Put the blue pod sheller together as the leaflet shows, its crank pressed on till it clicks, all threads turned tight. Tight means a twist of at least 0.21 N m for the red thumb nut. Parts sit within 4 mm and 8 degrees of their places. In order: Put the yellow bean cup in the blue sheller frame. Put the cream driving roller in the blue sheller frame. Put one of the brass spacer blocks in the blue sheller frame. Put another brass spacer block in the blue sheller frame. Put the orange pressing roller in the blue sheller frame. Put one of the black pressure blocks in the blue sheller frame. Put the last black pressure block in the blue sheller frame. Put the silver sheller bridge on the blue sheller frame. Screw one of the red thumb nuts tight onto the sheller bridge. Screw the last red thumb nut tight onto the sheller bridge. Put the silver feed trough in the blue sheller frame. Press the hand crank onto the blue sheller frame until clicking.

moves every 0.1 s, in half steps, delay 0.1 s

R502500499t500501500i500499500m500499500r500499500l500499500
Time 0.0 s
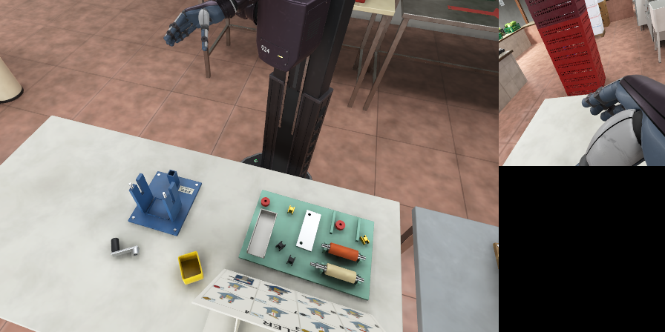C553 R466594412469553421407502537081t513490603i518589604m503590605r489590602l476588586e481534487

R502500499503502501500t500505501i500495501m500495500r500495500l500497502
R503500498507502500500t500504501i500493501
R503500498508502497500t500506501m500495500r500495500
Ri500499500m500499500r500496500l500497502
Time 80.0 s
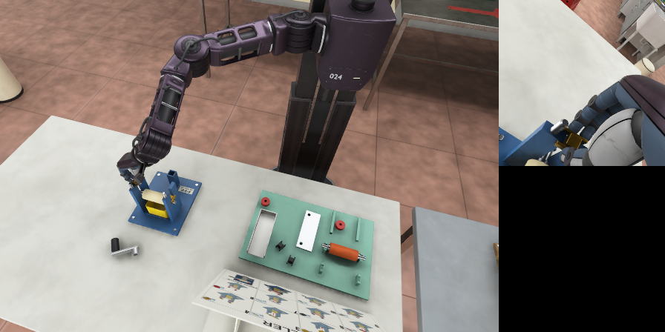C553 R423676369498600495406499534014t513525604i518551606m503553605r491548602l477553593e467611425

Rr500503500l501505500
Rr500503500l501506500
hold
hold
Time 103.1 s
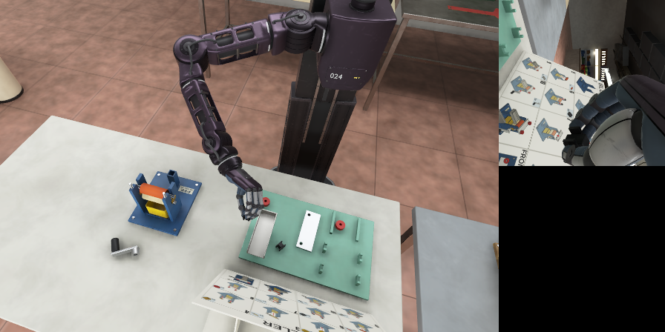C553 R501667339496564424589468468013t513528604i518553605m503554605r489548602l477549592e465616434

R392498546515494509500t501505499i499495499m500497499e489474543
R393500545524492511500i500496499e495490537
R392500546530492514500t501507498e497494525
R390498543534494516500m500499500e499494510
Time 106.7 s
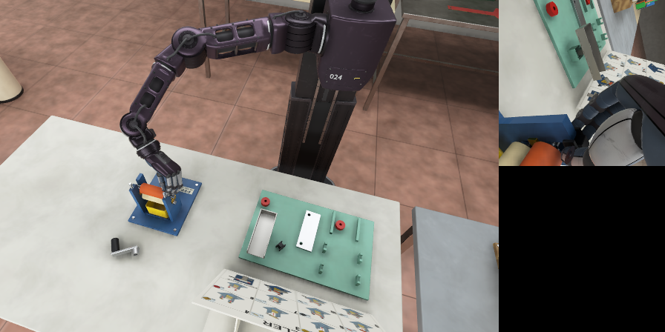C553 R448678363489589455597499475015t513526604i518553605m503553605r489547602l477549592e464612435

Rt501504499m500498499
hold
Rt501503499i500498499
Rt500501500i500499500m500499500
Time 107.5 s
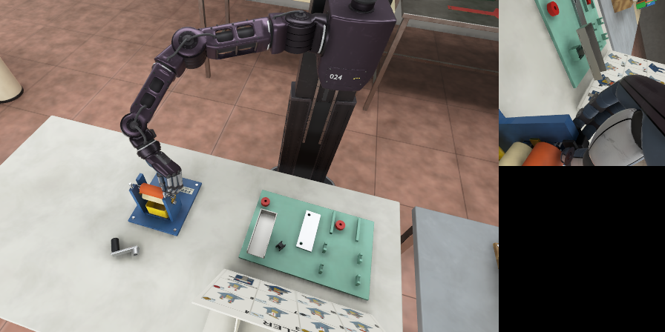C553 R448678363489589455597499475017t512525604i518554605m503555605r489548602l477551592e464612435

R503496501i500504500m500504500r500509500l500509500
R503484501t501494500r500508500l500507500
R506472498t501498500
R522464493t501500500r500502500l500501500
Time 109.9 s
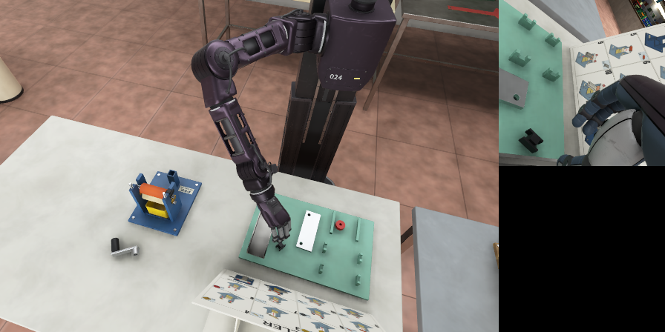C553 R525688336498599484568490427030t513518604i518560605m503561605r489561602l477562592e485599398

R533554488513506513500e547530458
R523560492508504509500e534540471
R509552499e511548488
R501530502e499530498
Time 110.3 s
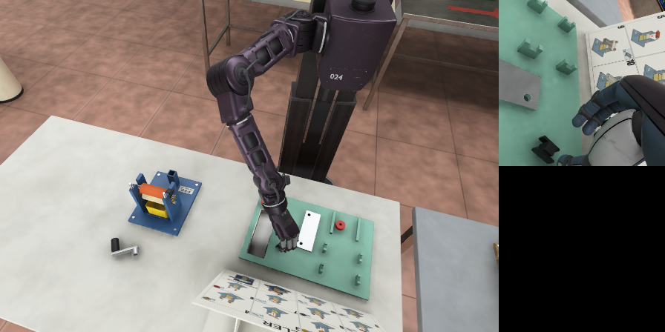C553 R530698333489599491565501424030t513518604i518560605m503561605r489561602l477562592e494604390

R499508503e497512502
Re498504501
hold
hold
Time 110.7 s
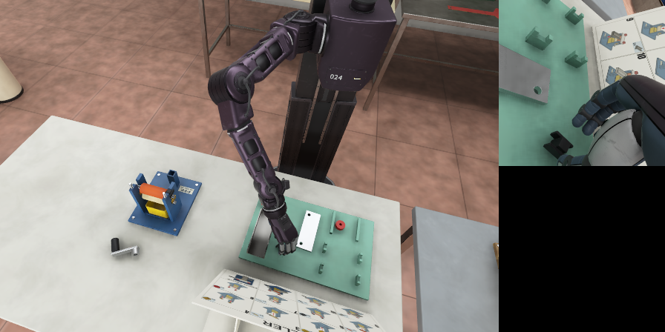C553 R530702334489599491565501424030t513518604i518560605m503561605r489561602l477562592e494608390

R501508502
R501520502499498498500
R500528500
R501530502
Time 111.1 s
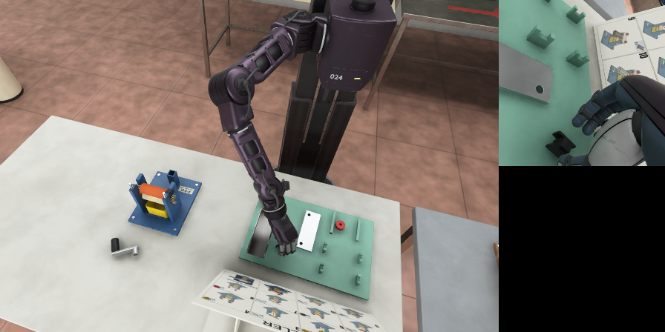C553 R530704333490599491565500424030t513518604i518560605m503561605r489561602l477562592e494610390

R504520502
hold
hold
hold
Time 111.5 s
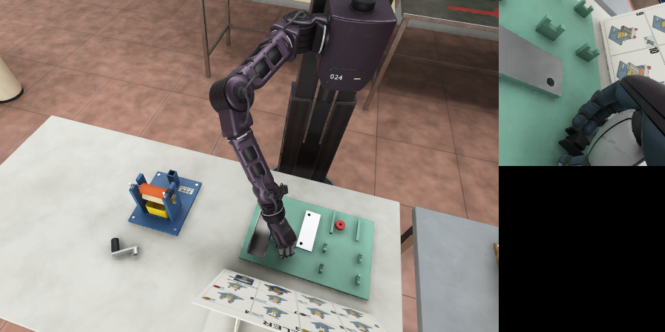C553 R530708333490599491566500424030t513518604i518560605m503561605r489561602l477562592e494614390

Rt500505500i500495500m500495500r500495500l500495500
R503496501
R503498501i500495500m500495500r500495500l500495500
R503502501t500504500i500496500m500495500r500496500l500496500
R501502502t500504500i500497500r500497500l500497500
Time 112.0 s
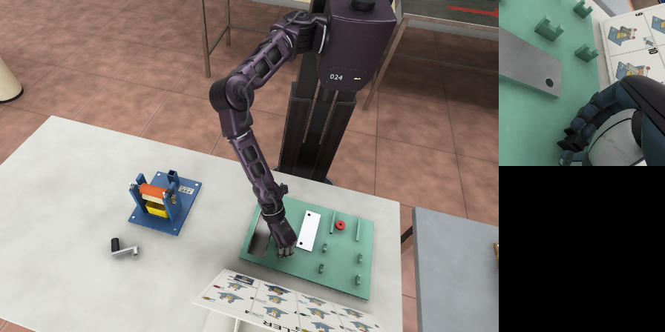C553 R530708333490599491566500424021t513522604i518555605m503556605r489556602l477558592e494614390

R501498502t499500500i500499500m500499500
Rt500505499i500496499m500499499r500495500l500495500
Rt501511497i500493498m500497499r500495500l500494500
Rt501514496i500492498m500496499
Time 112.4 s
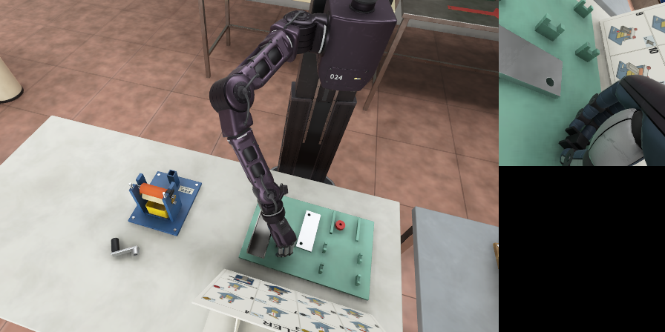C553 R530708333490599491566500425016t512524604i518553605m503553605r489552602l477554592e494615390

Rm500496499
R501494502t501513496i499491497m500495498r500498500l500498500
R501478502t501512496r500498500
R501458502500502500500t501511497i499492498
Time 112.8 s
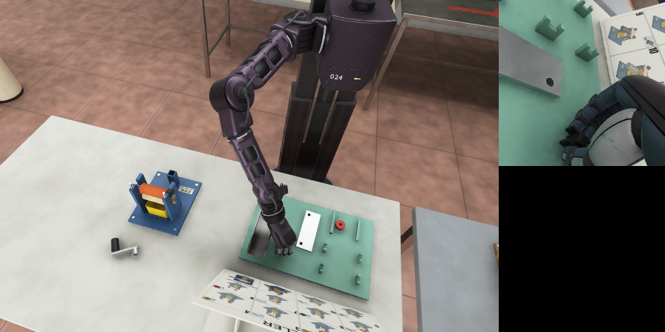C553 R530708333490599491566500425013t513527604i518552605m503553605r489548602l477549592e494614390

R502438503500508500500t501510497i500493498m501496499
R500424504500516500500t501509497
R491406508501530502500t501507498i500494498m500497499
R480394513501542502500t501506499i500496499e466430539
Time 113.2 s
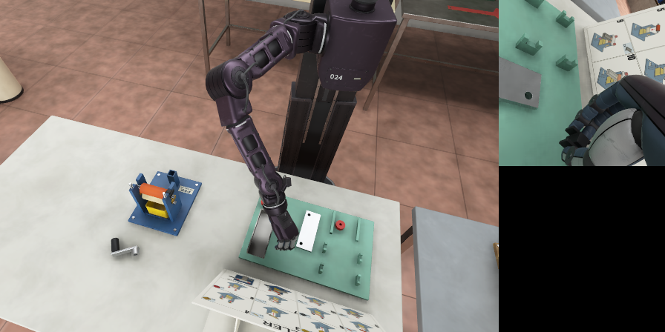C553 R530696334490599491561499421013t513526604i518552605m504553605r489546602l477548592e492604391

R466392524500554500500t500505499e440458562
R450402537500558500500m500498499e431490573
R434422545500562500500t500504499i499497499e431510578
R421442551501566502500t500503499i499498499m501499500e439528575
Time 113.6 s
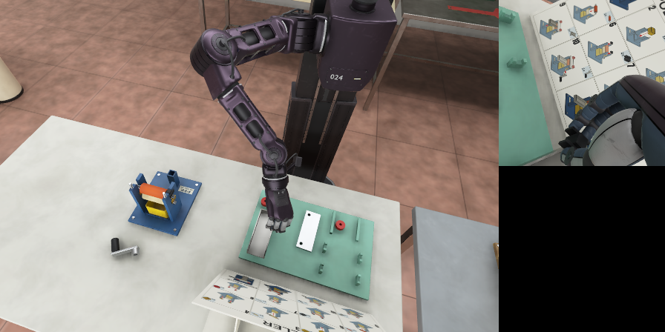C553 R523674338487599495529499404014t513525604i518552606m503552605r489546602l477548592e481594403

R415466553501568502500t500502500e448530571
R412484555501570502500m500499500e463522560
R412496552500568500500t500505499e472516552
R412498548500568500500t501505499e477510546
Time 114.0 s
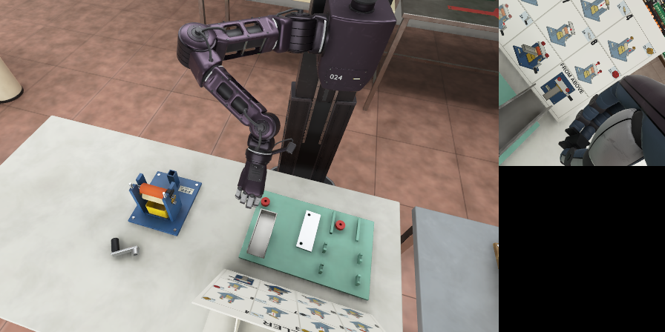C553 R505666350487599503480500402015t512524605i517552605m504552605r489546602l477548592e471599418

R408500543501568502500t500504499e483508537
R406500539501568502500t500502499e487508532
R405502533501568502500i500498500e490500525
R401500531501570502500i500499500e497482514
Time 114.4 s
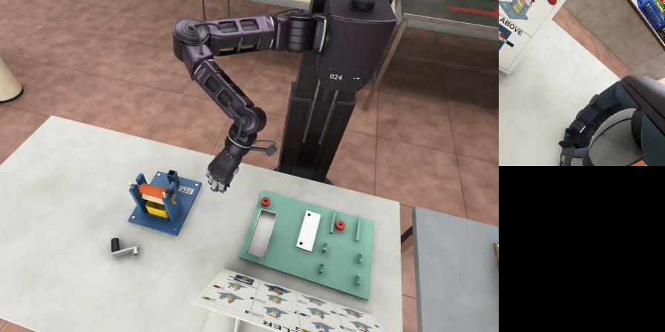C553 R486666359490599508437500423015t512525605i517552605m503552605r489546602l477548592e467601426

R396498524501568502500t500505499i500498499e502470503
R393498519499568503500t501507498i500496499m500498499e505470497
R388500515499568503500e507482488
R383498511501566502500t501509498i500495499m500497499e509492480
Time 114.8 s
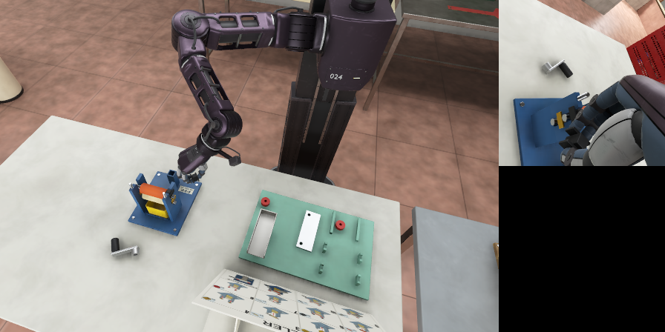C553 R464666365495599513407501462015t512525604i517552605m503552605r489546602l477548592e467597428

R378498507501562502500i500494498e510502472
R383498504499556503500e514508462
R393498505499548503500t500507499i500495499
R407498503499538503500t500506499i500496499
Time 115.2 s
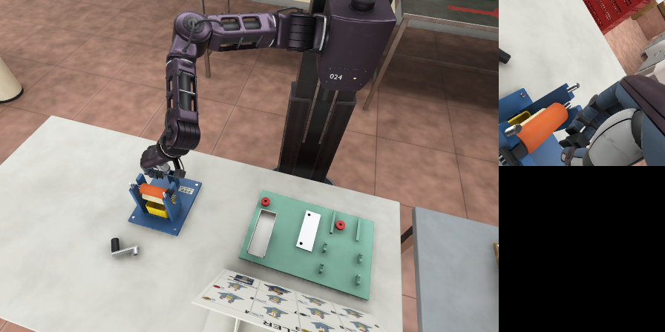C553 R440666367502599514400501507014t513526604i518552605m503552605r489546602l477548592e469596423

R427506502499526503500t500504499i500497499m501498499
R451516501499514503500t500503499
R475526502499506503500i500498499
R491530501499502503500t500502499i500499500m500499500
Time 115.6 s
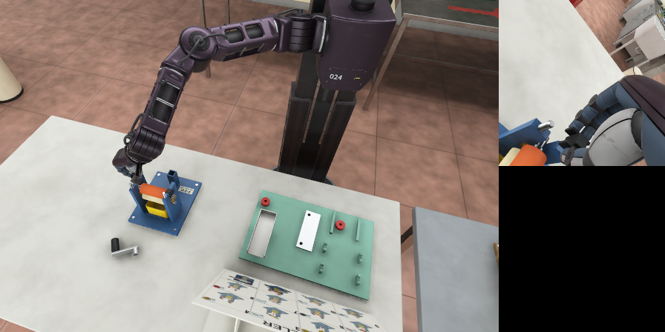C553 R424668368505599514404501528014t512525605i518551605m504552605r489546602l477548592e472601415

R499520503
R503506501t500504499
Rt500506499i500497499m500498499
hold
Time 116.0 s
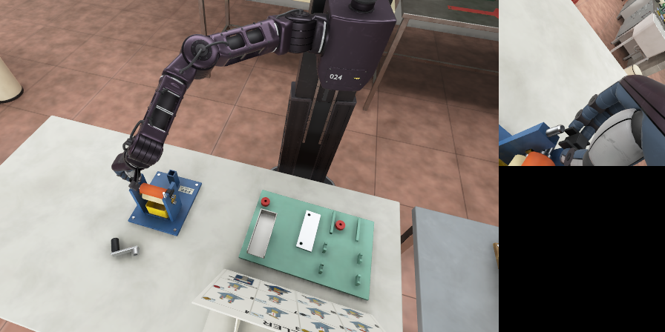C553 R423672368504599513404500529015t512524604i518552606m504552606r489546602l477548592e473604413

Rr500499500
R502500503499502503500t500504499
R503504505498504504500
R503514505t500503500i499498500
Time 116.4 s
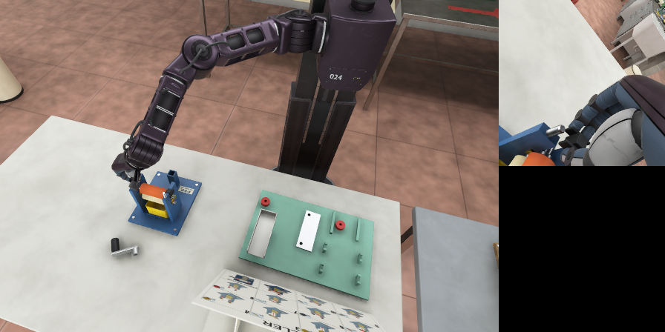C553 R422672368503599513404499529014t512525604i518552605m504552605r489546602l477548592e473604413

R502520503
R503514501
Rt501503499
Ri500499499m500499500
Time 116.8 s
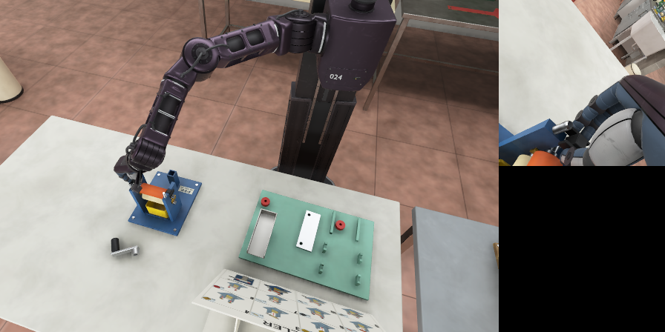C553 R422676368502599513405499530015t512524605i517552606m504552605r489546602l477548592e473606413

Rt500502499
hold
hold
R503500501t500504499i500498500
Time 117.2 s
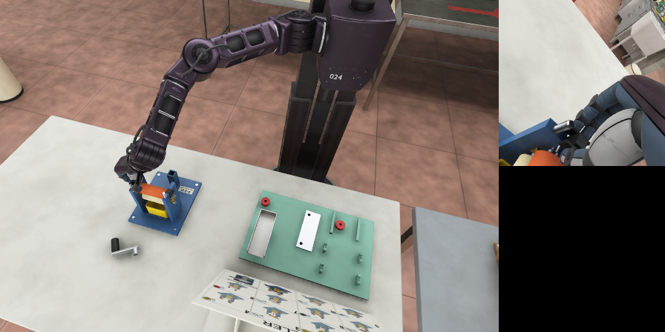C553 R423676368502599512405498530015t512524605i517552605m504552605r489546602l477548592e473606413

R503504501t501505499i500497500m500498499
R503506501t501506498
R503508501t501504499
hold
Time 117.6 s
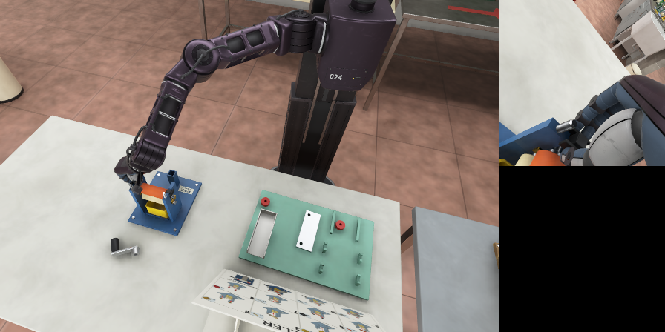C553 R423677368502599512405499530015t513525604i517552606m504552605r489546602l477548592e473607412

R504504502t500502500
Ri500498499
Rm500499500
Rt500502500
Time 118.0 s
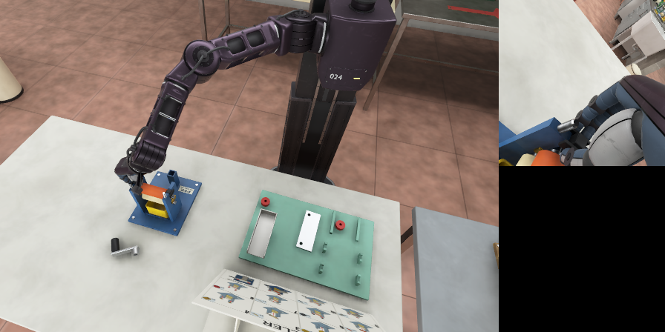C553 R422677368502599513405498530015t513524605i517552606m504552605r489546602l477548592e473607412

Rt500501500i500499500
R504500502t500499500i500501501m500501500r500501500l500501500
Rt500497500i500503501m500503500r500504500l500504500
R503502501t500495500i500505500m500506500r500505500l500506500
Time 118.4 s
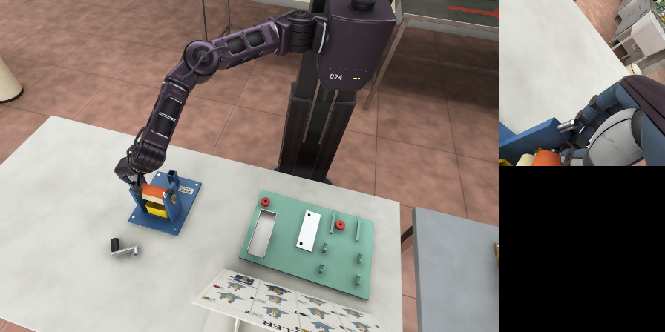C553 R422677368502599513405498530016t512524605i518552606m504553606r489546602l477548592e473607412

Rt500485500i500517499m500516500r499522500l500517501
R503494501t500481500i500522499m500517500r500526500l499523500
R502480503i500518499m500516499r501520500l499520499
R502464503r501512499l501511498
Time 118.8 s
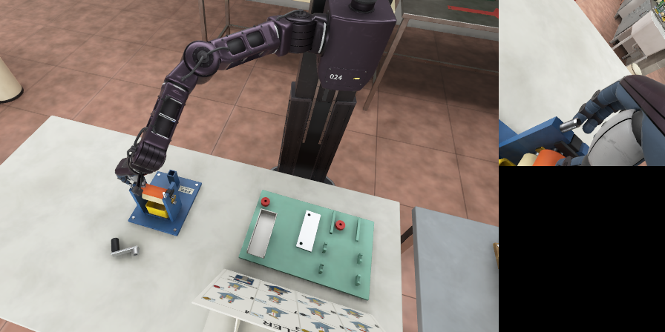C553 R423678368502599512405499530043t512511605i518567606m503566606r489564603l476564593e473607412

R502446503i500502500m500505500r500505500l501505499
R504432502498502501500l501503499
R504416502497502502500
R504412502496502500500e498448516
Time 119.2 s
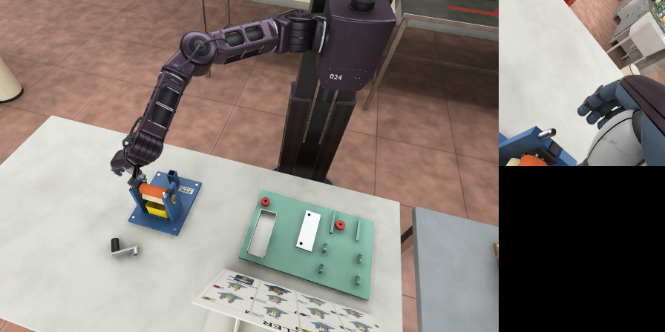C553 R422667368502599512405498531061t512503605i518576605m503576605r489576602l477577591e472602415

R502440503e505456504
R501476502498502501500e504482500
hold
R501500502500500500500
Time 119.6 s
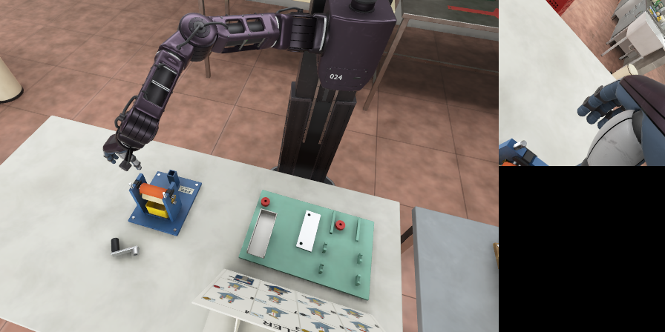C553 R423655368502600509405499532061t512502605i518575606m503576605r489576602l477576591e471594418

hold
R504498502
B500506500
B500515500
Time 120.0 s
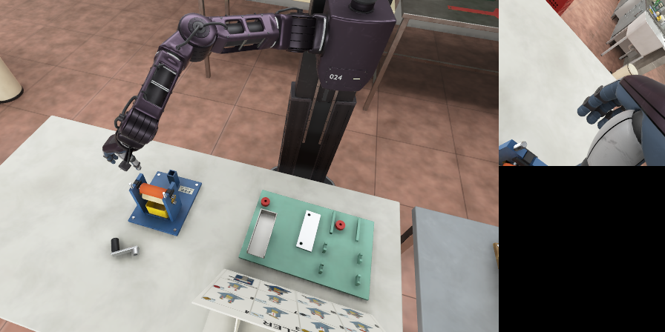C553 R422655369502600509405499532061t512502605i518575606m503576605r489576602l477576591e471594418

B500527500
B500537500
B501545501
B501554501
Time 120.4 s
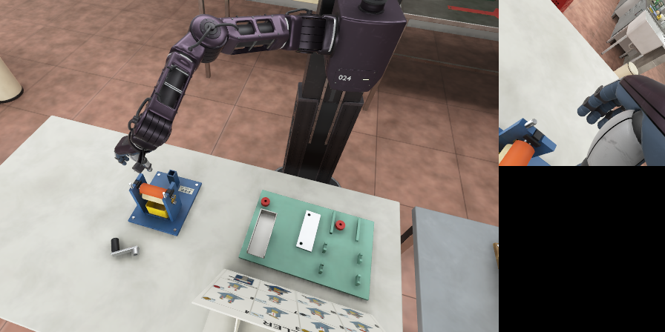C553 R432655367502600509405499532061t512502605i518575606m503576605r489576602l477576591e482594417

B500560500
B500563500
B501566501
B501568501
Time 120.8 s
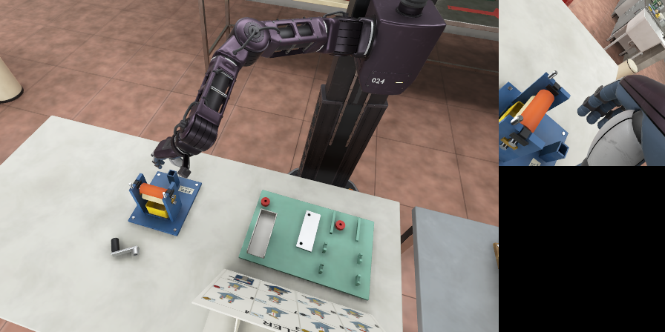C553 R458655364502600510405499532061t512502605i518575606m503576605r489576602l477576591e506594414

B500566500
B500564500
B501560501
B501553501
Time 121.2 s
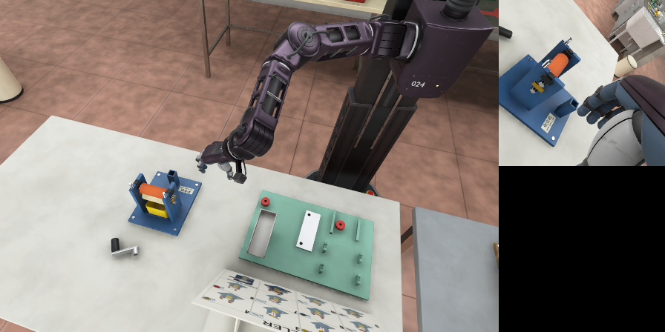C553 R487655361502600510405499532061t512502605i518575606m503576605r489576602l477576591e535594411

B500545500
B500536500
B500526500
B500516500
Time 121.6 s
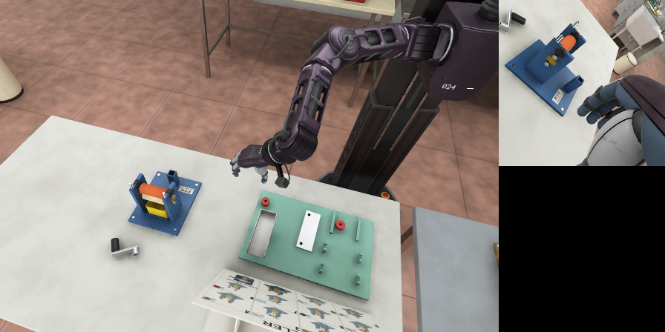C553 R507655359502600510405499532061t512502605i518575606m503576605r489576602l477576591e555595408

hold
hold
hold
hold
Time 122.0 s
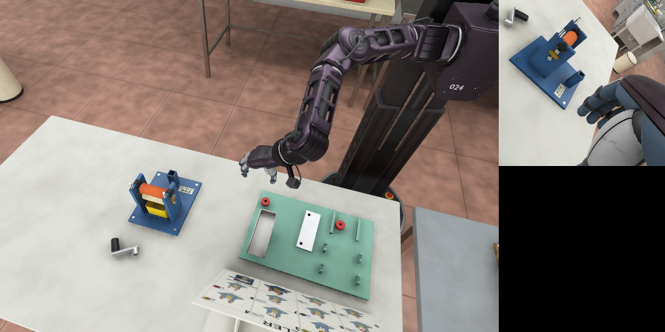C553 R511655359502600509405499532061t512502605i518575606m503576605r489576602l477576591e559595408

hold
hold
hold
hold
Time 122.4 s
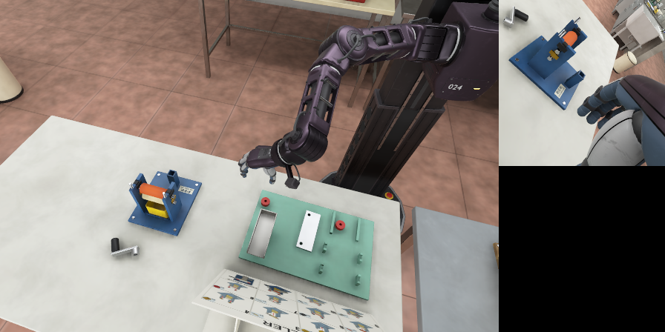C553 R511655358502600510405499532061t512502605i518575606m503576605r489576602l477576591e559594408

hold
hold
R532530494498500501500
R562564486498502501500
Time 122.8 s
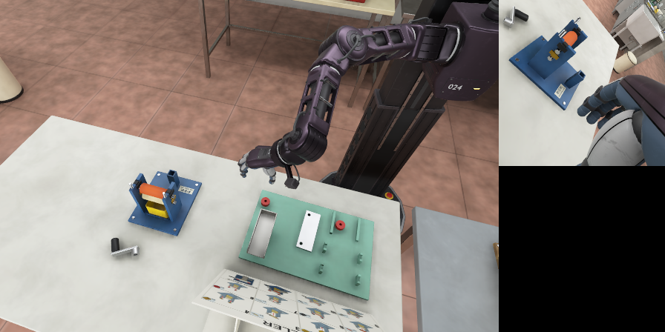C553 R510655359502600510405499532061t512502605i518575606m503576605r489576602l477576591e559594408

R576582482496502500500
R578582481494502502500
R579582482493504500500e515522469
R579582482494504499500
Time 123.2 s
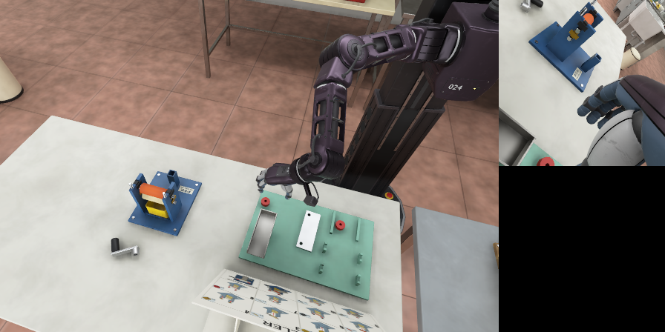C553 R524671355501600507406498533061t512502605i518575606m503576605r489576602l477576591e560599405

R579584482496504500500
R577582483494502502500e520550465
R575578483494502502500
R567572485496502500500
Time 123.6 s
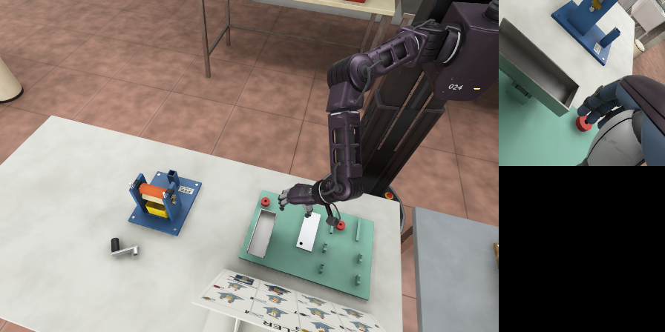C553 R541689350500600503406499535061t512502605i518575606m503576605r489576602l477576591e565606396

R556562487497502499500
R544552491497502499500
R526530495
hold
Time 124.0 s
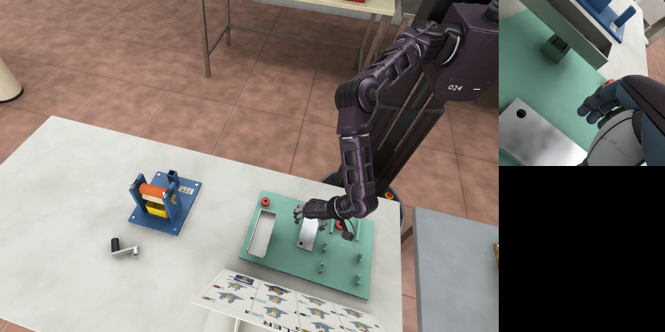C553 R553703347500600501407500537061t512502605i518575606m503576605r489576602l477576591e571615390

hold
hold
R501498502
hold
